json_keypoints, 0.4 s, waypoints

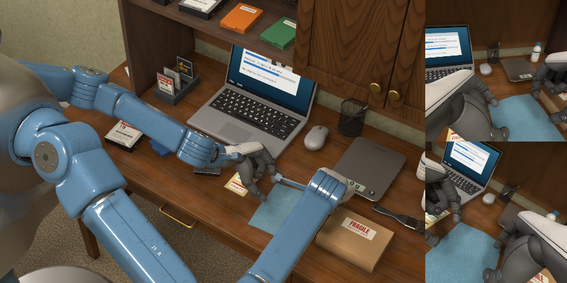R 539 -629 832, -2 17 -98, 100 9 -1, 32, tips 22 29 177, 22 102 178, 9 62 105, -14 58 94, -30 55 85. L 532 -489 837, 4 -55 -83, -100 -9 1, 32, tips 21 -29 177, 22 -103 178, 9 -62 105, -14 -57 94, -30 -56 85. Camera -465 -1047 2204, 56 42 -72, 58 -82 -3
{"right": {"points": [542.4, -649.8, 950.5, 513.4, -631.2, 832.6, 565.5, -626.6, 832.1], "thumb": [21.6, 28.5, 176.6], "index": [21.8, 102.3, 178.0], "middle": [8.7, 62.0, 105.2], "ring": [-13.7, 57.5, 93.6], "little": [-30.5, 55.4, 84.8]}, "left": {"points": [527.2, -423.1, 937.4, 506.3, -491.2, 837.3, 558.2, -486.7, 837.0], "thumb": [21.2, -28.9, 176.9], "index": [21.7, -102.8, 178.1], "middle": [8.7, -61.8, 105.4], "ring": [-13.9, -57.2, 93.8], "little": [-30.4, -55.7, 85.0]}}

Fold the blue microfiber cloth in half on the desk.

{"right": {"points": [542.4, -646.6, 945.7, 516.3, -627.8, 827.8, 562.4, -623.7, 827.3], "thumb": [21.3, 30.3, 176.7], "index": [21.3, 101.9, 178.1], "middle": [8.7, 61.8, 105.6], "ring": [-13.9, 57.5, 94.0], "little": [-30.0, 54.9, 84.2]}, "left": {"points": [526.7, -428.5, 928.3, 507.3, -497.5, 828.9, 556.4, -493.2, 828.6], "thumb": [21.2, -30.9, 176.9], "index": [21.7, -101.8, 178.1], "middle": [8.7, -61.8, 106.4], "ring": [-13.9, -57.2, 94.1], "little": [-29.4, -55.7, 85.0]}}
